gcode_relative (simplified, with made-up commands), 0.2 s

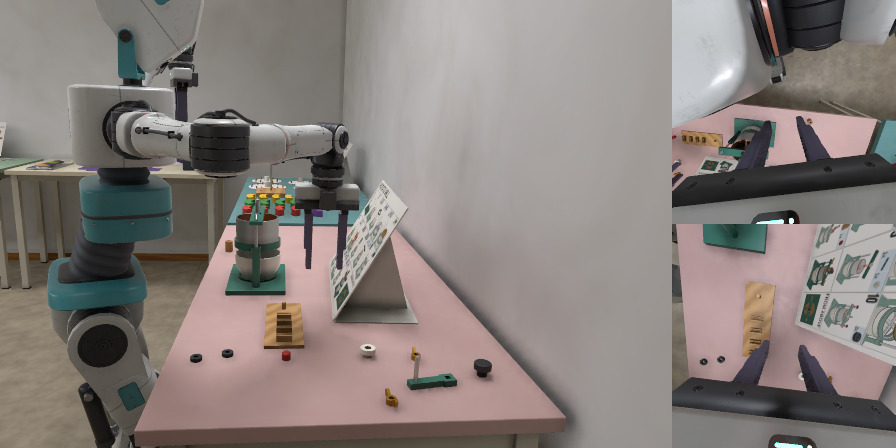R 391 -380 150, 0 1 -100, 93 -36 -1, 54. L 207 160 387, 0 0 -100, 10 99 0, 46. Base. Camera -62 -1310 474, 45 87 -23, 89 -45 4

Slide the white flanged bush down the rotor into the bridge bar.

T1 G91 G1 X9.5 Y-48.9 Z-24.6
